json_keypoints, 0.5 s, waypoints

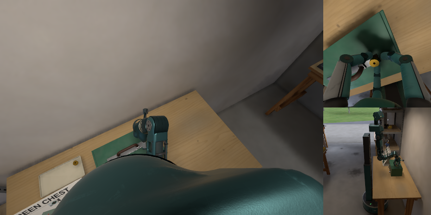R 362 -77 172, -1 0 -100, -83 -55 1, 29, tips 0 -21 151, 17 10 150, -24 14 153. Base. Head -26 57. Camera 91 -32 876, 49 -23 -84, -43 -90 0
{"arm": {"points": [363.3, -77.4, 291.6, 382.7, -63.5, 171.5, 341.8, -90.8, 171.8], "thumb": [0.0, -21.2, 150.9], "index": [16.6, 9.6, 150.0], "middle": [-24.5, 14.1, 153.4]}, "base": [0.0, 0.0, 0.000], "head": [-0.447, 1.001]}

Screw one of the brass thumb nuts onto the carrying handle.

{"arm": {"points": [341.3, -71.4, 292.6, 359.4, -59.5, 172.7, 323.5, -83.2, 172.6], "thumb": [0.0, -20.5, 151.4], "index": [16.6, 9.5, 150.5], "middle": [-16.5, 9.7, 150.7]}, "base": [0.3, 0.0, 0.000]}
